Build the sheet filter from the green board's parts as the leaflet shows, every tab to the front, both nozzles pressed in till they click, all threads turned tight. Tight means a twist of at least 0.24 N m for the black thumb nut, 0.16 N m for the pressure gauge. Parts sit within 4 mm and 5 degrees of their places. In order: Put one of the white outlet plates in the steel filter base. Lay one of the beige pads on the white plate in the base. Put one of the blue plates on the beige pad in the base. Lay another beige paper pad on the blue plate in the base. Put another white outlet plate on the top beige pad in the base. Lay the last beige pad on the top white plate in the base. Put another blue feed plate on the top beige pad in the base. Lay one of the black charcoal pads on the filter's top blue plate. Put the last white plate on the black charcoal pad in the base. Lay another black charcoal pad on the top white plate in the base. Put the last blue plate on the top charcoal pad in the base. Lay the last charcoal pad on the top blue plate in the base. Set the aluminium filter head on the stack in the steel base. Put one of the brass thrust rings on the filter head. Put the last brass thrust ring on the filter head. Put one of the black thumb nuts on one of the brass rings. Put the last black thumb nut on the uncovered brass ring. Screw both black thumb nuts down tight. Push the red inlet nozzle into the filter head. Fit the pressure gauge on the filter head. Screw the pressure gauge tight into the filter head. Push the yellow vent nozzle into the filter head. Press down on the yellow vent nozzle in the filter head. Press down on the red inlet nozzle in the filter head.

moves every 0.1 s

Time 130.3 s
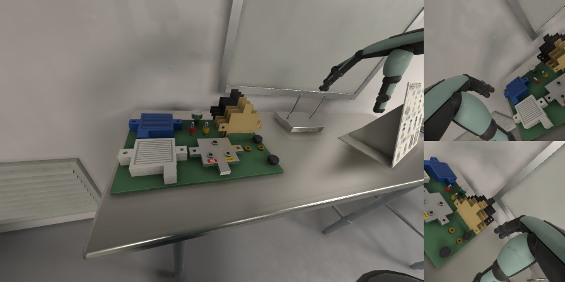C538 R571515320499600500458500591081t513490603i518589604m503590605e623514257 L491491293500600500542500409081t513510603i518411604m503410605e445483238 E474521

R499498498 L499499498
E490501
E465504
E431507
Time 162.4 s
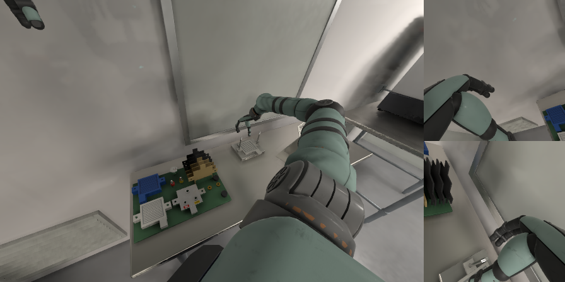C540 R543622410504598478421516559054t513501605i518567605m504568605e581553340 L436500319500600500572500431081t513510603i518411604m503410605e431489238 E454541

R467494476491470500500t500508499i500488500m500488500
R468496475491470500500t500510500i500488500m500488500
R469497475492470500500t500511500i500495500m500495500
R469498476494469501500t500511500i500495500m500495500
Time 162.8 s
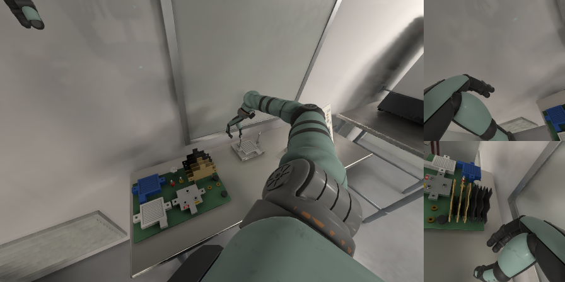C540 R530621399516594472404521516031t513512605i518556605m504556605e574559344 L436500319500600500572500431081t513510603i518411604m503410605e431489238 E454541

R469498476495469501500t500511500
R470499476495469501500t500511500
R471500477495470501500t500504499i500496499m500497499
R471500477496470501500t500502500i500499500m500499500
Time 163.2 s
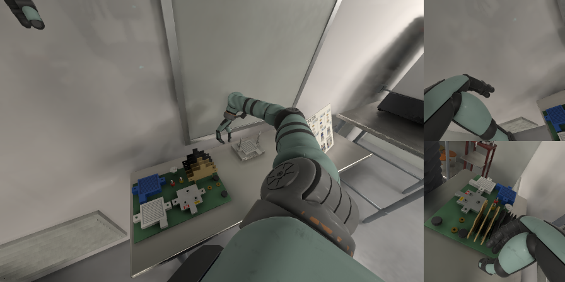C540 R517621390528593475407520469018t513522604i518552605m504553605e564564348 L437500319500600500572500431081t513510603i518411604m503410605e431489238 E454541

R472500476497470501500t500502500i500499500
R472501476497470501500t500509498i499496499m500498499
R473501477497470501500t500502500i500501500m500501500
R473502477498469501500t500501500
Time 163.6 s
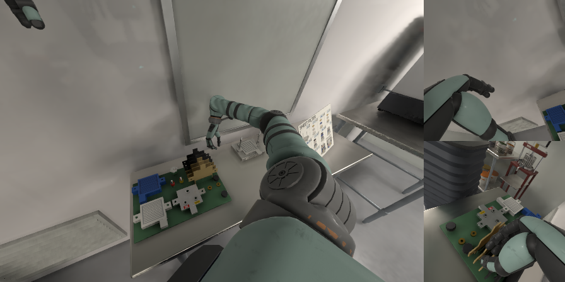C540 R506623380535593486431516430012t513527604i518551605m504552605e553568351 L437500319500600500572500431081t513510603i518411604m503410605e432489238 E454541

R473503476498469500500
R473503477498470500500
R474503477498470500500
R474505477498470499500
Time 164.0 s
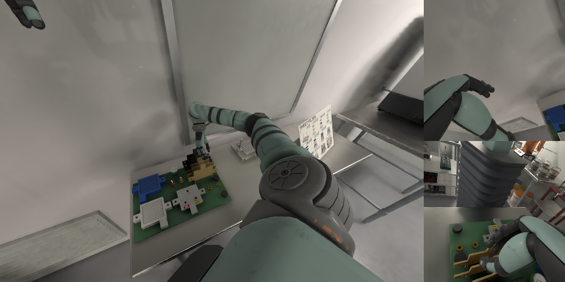C540 R494625371538592501470514405015t513525604i518553605m504553605e541571352 L437500319500600500572500431081t513510603i518411604m503410605e432489238 E454541

R474506477499471499500
R474507477499471498500
R475509477499470498500e466501497
R475513476499470497500e463498496
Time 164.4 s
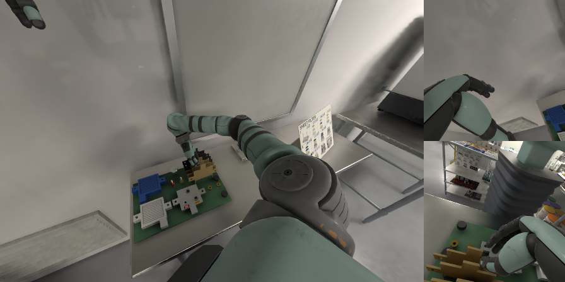C540 R483630362537591517516512402015t513525604i518553605m504553605e527572351 L437500319500600500572500431081t513510603i518411604m503410605e432489238 E454541

R477517478499472496500e462500493
R484516484499480497500e473504492
R492513491500490499500e485507494
R498508496500496500500
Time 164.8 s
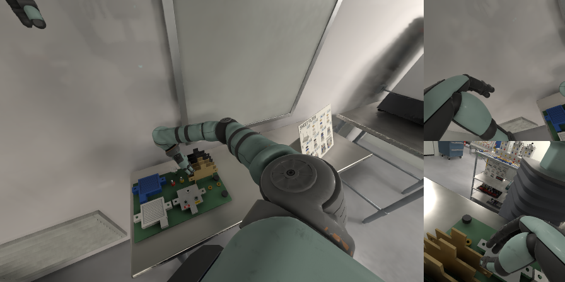C540 R477637357535590525541510409015t513525604i518553605m504553605e516574349 L437500319500600500572500431081t513510603i518411604m503410605e433488239 E454541

hold
hold
hold
R501501498
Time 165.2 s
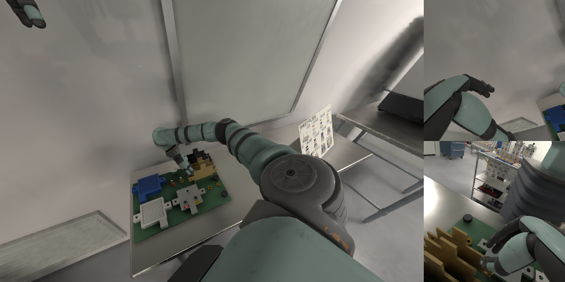C540 R477637357535590525541510409015t513525604i518553605m504553605e515574348 L437500319500600500572500431081t513510603i518411604m503410605e432489238 E454541

R502505497501501500500
R504509498
R506511499
R506511500
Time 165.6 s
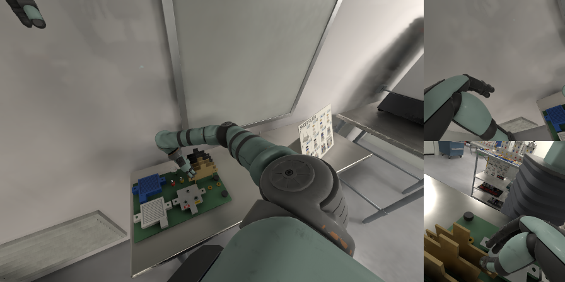C540 R479641357535590526540510409015t513525604i518553605m504553605e516577348 L437500319500600500572500431081t513510603i518411604m503410605e433489238 E454541

R505510500
R504507499
R502503499
R501500499
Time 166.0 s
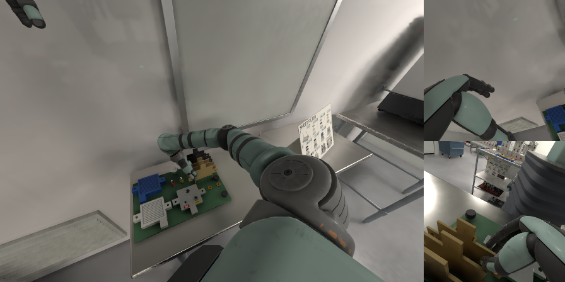C540 R480645358535590526540510409015t513525604i518553605m504553605e517580347 L437500319500600500572500431081t513510603i518411604m503410605e432489238 E454541

hold
hold
Rt500502500i500498500m500497500
Rt500505500i500495500m500495500
hold
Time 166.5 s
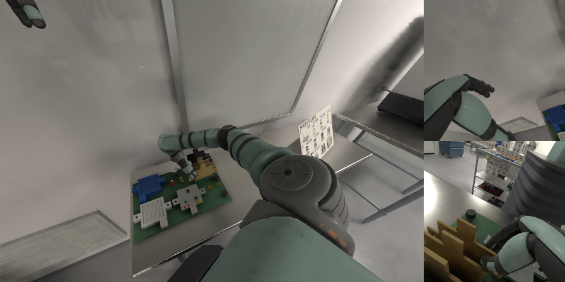C540 R480645358535590526540510409012t513527604i518551605m504551605e517580347 L437500319500600500572500431081t513510603i518411604m503410605e432489238 E454541

Rt500504500i500495500m500495500
Rt500504500i500495500m500495500
Rt500504500i500495500m500495500
Rt500504500i500495500m500495500
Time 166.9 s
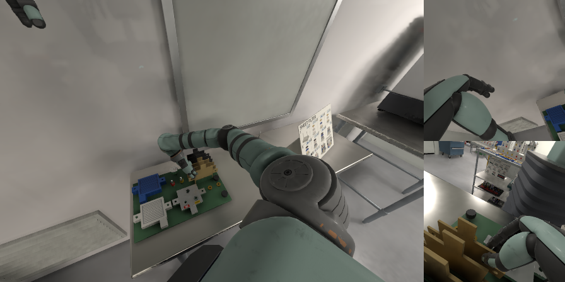C540 R480645358535590526540510409002t513531605i518546606m504546606e517580347 L437500319500600500572500431081t513510603i518411604m503410605e432489238 E454541

Rt500503499i500498499m500499499
Rt501509496i499495497m500498498
Rt501514494i499493496m500497497
hold
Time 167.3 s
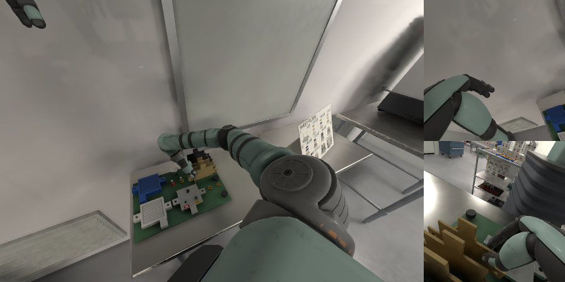C540 R480645358535590526540510409000t513532604i518545605m503545605e517580347 L437500319500600500572500431081t513510603i518411604m503410605e432489238 E454541

Ri499492497m500495498
hold
hold
R500493499
R500486498
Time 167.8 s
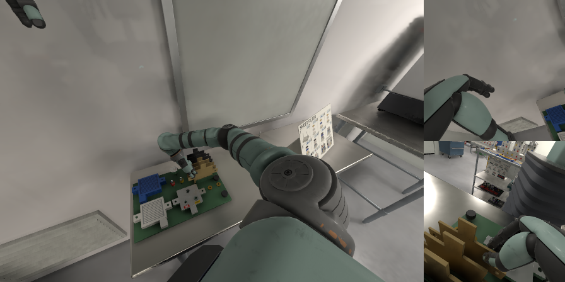C540 R480644358535590526540510409000t513533604i517544605m503545605e517579347 L437500319500600500572500431081t513510603i518411604m503410605e432489238 E454541

R502475496
R507466494502501500500
R521469492508506499500
R537478491513511497500
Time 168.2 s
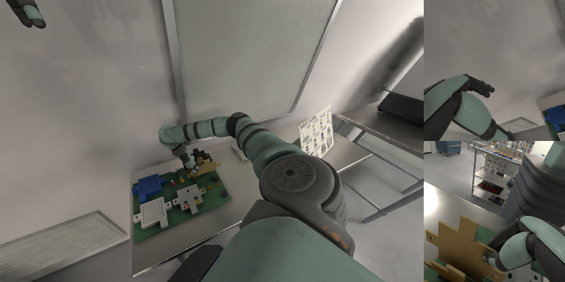C540 R487632356537587532535518408000t513533604i517545605m503545605e525570352 L437500319500600500572500431081t513510603i518411604m503410605e433489238 E454541

R547489496517513497500
R550498503520513497500
R550502508521513497500
R548504512521512498500e543496495
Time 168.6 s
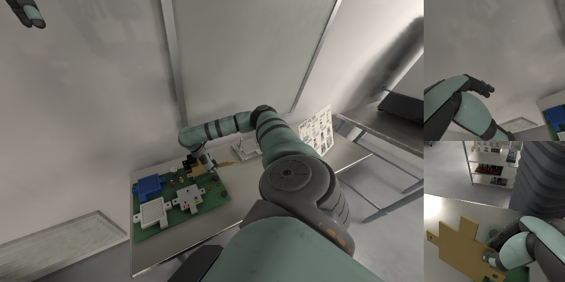C540 R508631359547573548519545413000t513533604i517545605m503545605e545564353 L437500319500600500572500431081t513510603i518411604m503410605e432489238 E454541

R546504515522510499500
R546503517523508500500
R545502519523507501500
R545500521522505502500
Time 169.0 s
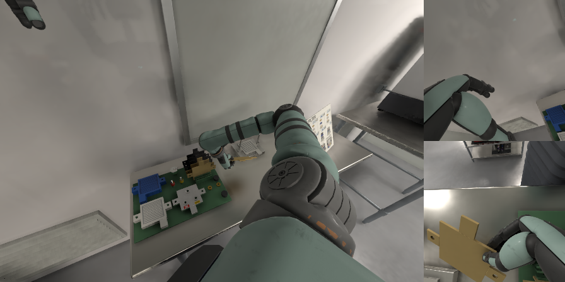C540 R529633368554554564509572432000t513533604i517545605m503545605e562561350 L437500319500600500572500431081t513510603i518411604m503410605e432489238 E454541

R544498523523503502500
R542496526523501502500
R539494528523497503500
R536491530523494504500
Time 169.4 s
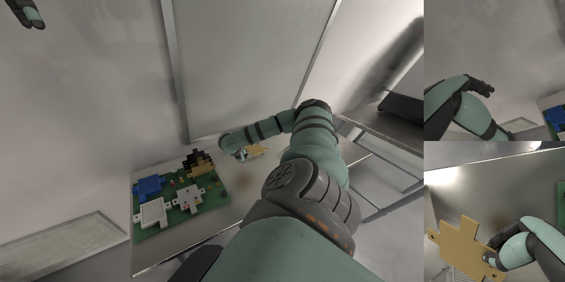C540 R547631382551531580505592461000t513533604i517545605m503545605e575554344 L437500319500600500572500431081t513510603i518411604m503410605e431489238 E454541

R533488532522491505500
R528487533521488505500
R521487533519485505500
R513488532515481505500
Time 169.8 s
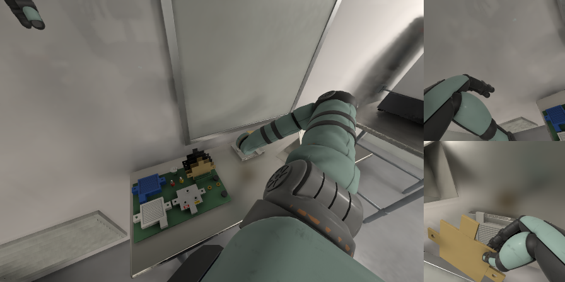C540 R557625398532509594502599490000t513533604i517545605m503545605e583546338 L437500319500600500572500431081t513510603i518411604m503410605e431489238 E454541

R504493530511477504500
R497500527508476502500
R496507519504483501500t500511496i500491496
R497510509501490500500
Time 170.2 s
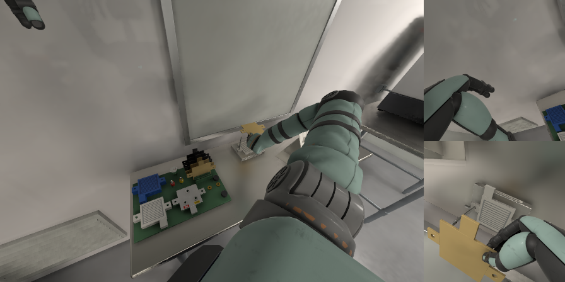C540 R556626408505500600500600500000t513533604i518545605m503545605e585545337 L436500319500600500572500431081t513510603i518411604m503410605e431489238 E454541

R498507502
hold
hold
hold
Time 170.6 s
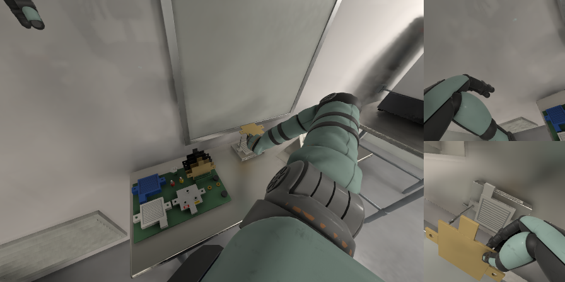C540 R555628409502500600501600500000t513533604i518544605m503545605e585546337 L436500319500600500572500431081t513510603i518411604m503410605e431489238 E454541

R499500498500500501500
R499503497
R500505496499501501500
R499507496499501501500
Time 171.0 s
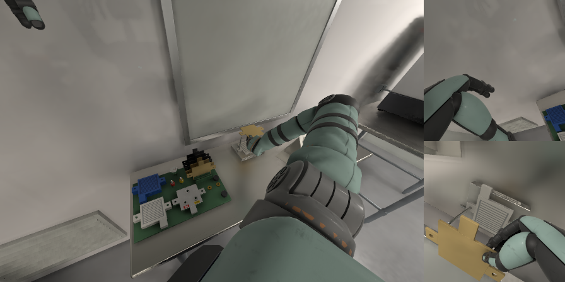C540 R555630408503501600499600499000t513533604i518544605m503545605e585547337 L436500319500600500572500431081t513510603i518411604m503410605e431489238 E454541

R499507496499501502500
R500506496
R499505497
R499505497
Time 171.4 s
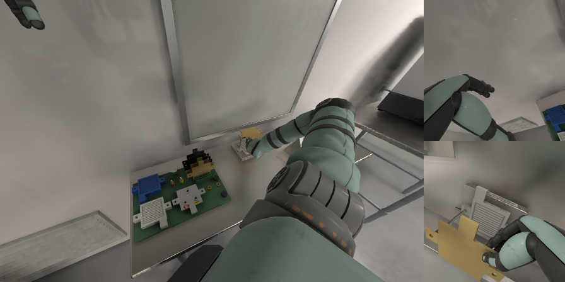C540 R555634407504502600497600498000t513533604i518544605m503545605e585550337 L436500319500600500572500431081t513510603i518411604m503410605e431489238 E454541

R500504498
R501504499
R500503498
R500501498
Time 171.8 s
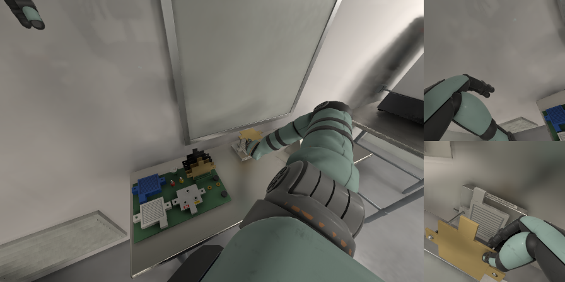C540 R555636407504502600498600498000t513533604i518544605m503545605e584553338 L436500319500600500572500431081t513510603i518411604m503410605e431489238 E454541

hold
hold
hold
R500503498499500500500
R500509498
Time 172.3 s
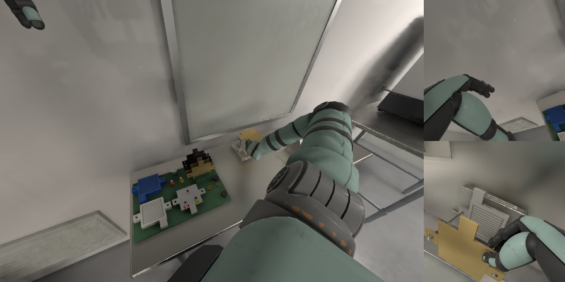C540 R555637407504503600497600497000t513533604i518544605m503545605e584553338 L436500319500600500572500431081t513510603i518411604m503410605e431489238 E454541

R500514499498501499500
R499519498497501499500
R500520498496500499500
R500520498495500498500
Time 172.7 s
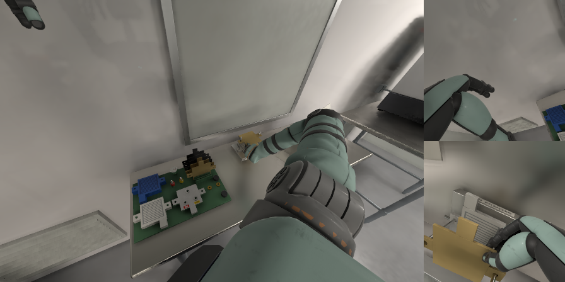C540 R555646407504507600499600493000t512533604i518544605m503545605e583560339 L436500319500600500572500431081t513510603i518411604m503410605e431489238 E454541

R500519498492500497500
R499518498489500496500
R498513496491500497500
R498510498494500498500t500514496i499498499m501500500
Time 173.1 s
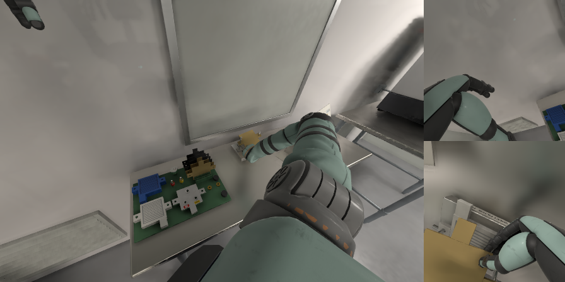C540 R555652408505517598504598483003t513525606i518541604m503541603e580563341 L436500319500600500572500431081t513510603i518411604m503410605e431489239 E454541

R499509501t499509498i500501501m500502501
Rt498506498i501504501m500503501
Rt498508498i501505501m499503500
Rt498509498i501504500m499503500
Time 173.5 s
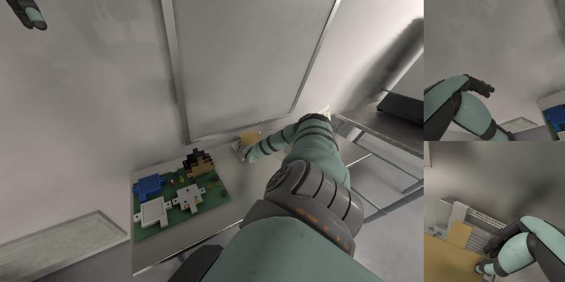C540 R555655408505520598505598480015t514515606i518542604m503543604e579564342 L437500319500600500572500431081t513510603i518411604m503410605e432489240 E454541

Rt498509498i500504500m500503500
Ri500505501m500504501
Rt498511498
Rt498513498
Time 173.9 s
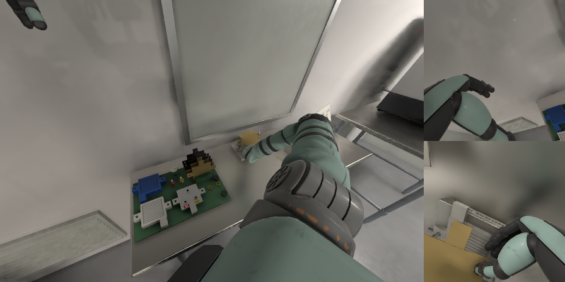C540 R555655408505520598505598480021t515514606i518548605m503547605e579564342 L437500319500600500572500431081t513510603i518411604m503410605e432489240 E454541

Rt498515498m500501500
Rt497516497
Rt497518497
Rt497519497
R499501501t497519496i500503500m500504500
R499500501500500501500t497521495i500504500m500505500
R499499502501499501500t497522494
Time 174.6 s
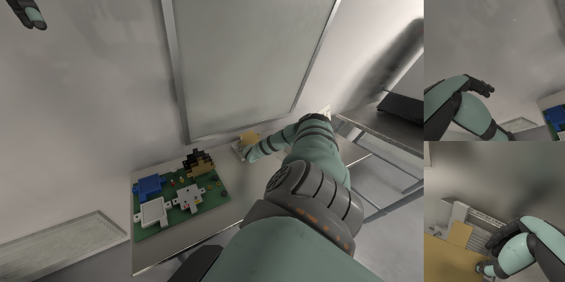C540 R555654408505519598504598481021t514517605i518551605m503551604e580564342 L437500319500600500572500431081t513510603i518411604m503410605e432489240 E454541

R499498501504499501500t497522494
R498497501506499501500t497522494m500501501
R498496500506499501500t497521494i500501500
R498494499506499501500
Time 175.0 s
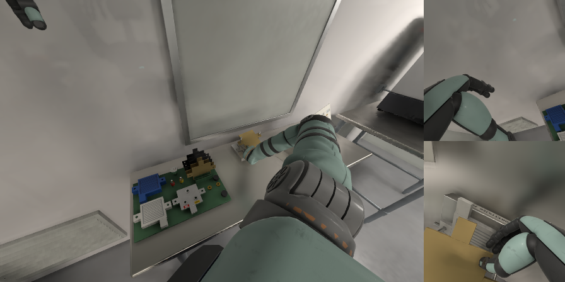C540 R555652408503511599503599489015t513525604i518553605m503554605e581565340 L437500319500600500572500431081t513510603i518411604m503410605e432489239 E454541

R498494499506499502500
R497494499507499502500t498513496
R498493498506500502500t498509497
R498491498504500502500t499505498
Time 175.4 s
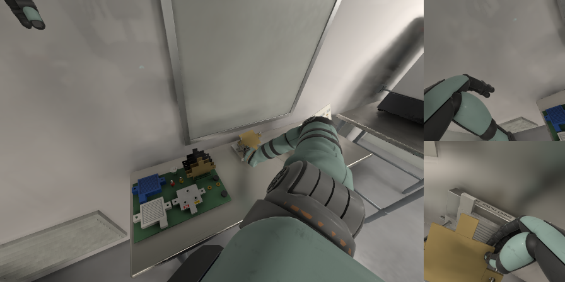C540 R554650408503502600500600498005t511536601i518553605m503554605e582565339 L436500319500600500572500431081t513510603i518411604m503410605e431489239 E454541

R499490499t499500500
R500489499501500502500t500495502
R500488498500500502500t502488504
R501488498500500502500
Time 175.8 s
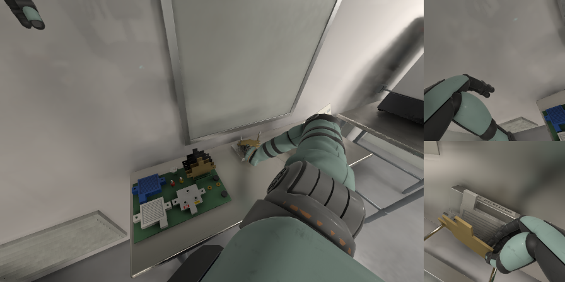C540 R554646407503501600498600499008t511533602i518554605m503554606e583562338 L436500319500600500572500431081t513510603i518411604m503410605e431489238 E454541

R501490499t502492502i499499500
R500492499500500501500
R500493499i499495500m501494498
Ri500493499m501492497
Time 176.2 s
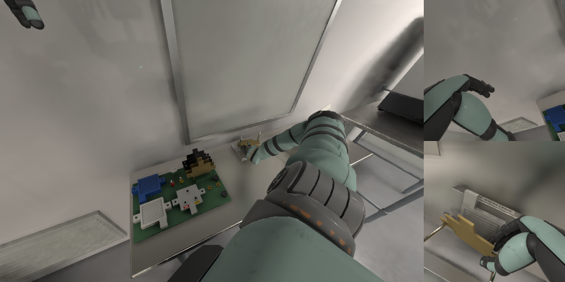C540 R554644407502502600496600498021t513526604i518559606m503560607e584560337 L436500319500600500572500431081t513510603i518411604m503410605e431489238 E454541

Ri500491498m501490496
Ri500490498m501489496
R500495500i499490498m501488496
R500496500500500499500i499489497m501487495
R500499500499499499500i499489497m501487495
